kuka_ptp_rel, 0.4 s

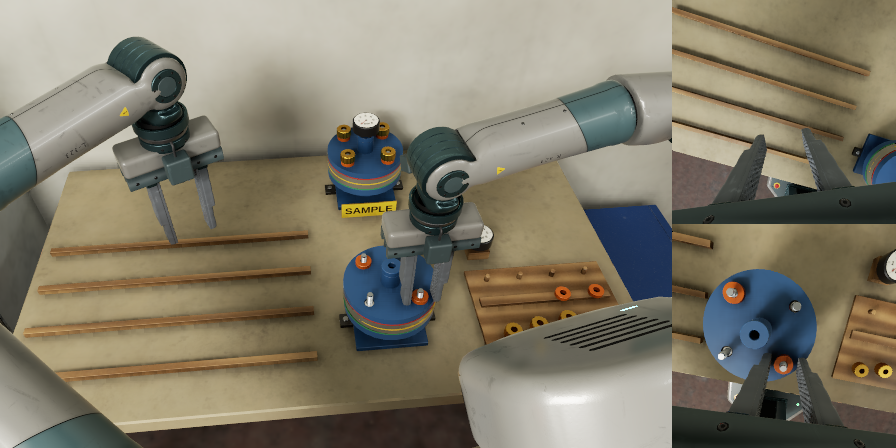R joints 108 22 -99 119 -76 81 -85, 470 -36 972, 0 0 -100, -2 -100 0, 35. L joints 115 49 -100 101 -72 95 -107, 585 297 1062, 0 0 -100, 36 -93 0, 50. Torso joints 642. Camera -33 176 1688, 68 -11 -73, -17 -99 -1

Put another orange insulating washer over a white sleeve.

R: PTP_REL {A1 0.86, A2 0.13, A3 0.76, A4 -0.37, A5 1.26, A6 0.72, A7 -0.45}
R: GRIP(36.0)
L: GRIP(50.2)
